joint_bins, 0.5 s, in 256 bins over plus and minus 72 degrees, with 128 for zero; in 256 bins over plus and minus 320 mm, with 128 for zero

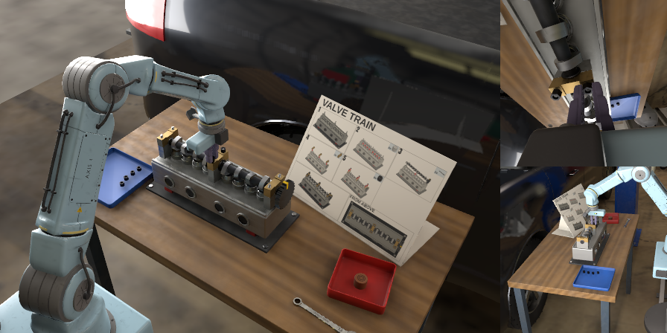R joints -17 31 -21 95 -5 66 66, 582 18 190, 0 0 -100, -100 5 0, 12. Torso joints 492. Base. Camera -224 -666 1030, 63 44 -64, 57 -82 0

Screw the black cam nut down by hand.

111 133 101 130 144 132 220 0 128 128 128 128
